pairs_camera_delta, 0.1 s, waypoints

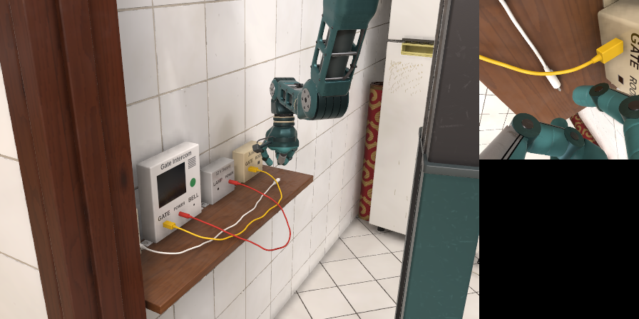R 114 15 1444, -6 67 74, -9 -74 67, 35, tips 0 30 107, 21 12 152, -21 12 153. Base. Camera 611, -1 -93 -36

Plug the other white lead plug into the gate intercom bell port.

position x=+0 y=+3 z=+4 rotation rx=-0.6 ry=+11.9 rz=+4.2 grip=+1 thumb thumb_x=+0 thumb_y=+0 thumb_z=-1 index index_x=-1 index_y=+0 index_z=-1 middle middle_x=+0 middle_y=+0 middle_z=+0 | base forward=+0 left=+0 turn_left=+0.0
